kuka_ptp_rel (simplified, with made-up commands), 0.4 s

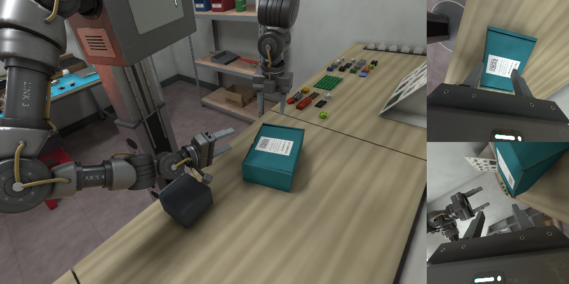R joints 12 47 -74 109 11 12 -50, 361 -85 155, 45 89 -12, -24 -1 -97, 60. L joints 90 7 -114 102 -66 -4 97, 448 64 198, -1 0 -100, 100 4 -1, 60. Torso joints 885. Base. Camera 633 -569 596, -44 65 -62, 87 48 -12

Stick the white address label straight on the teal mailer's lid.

END
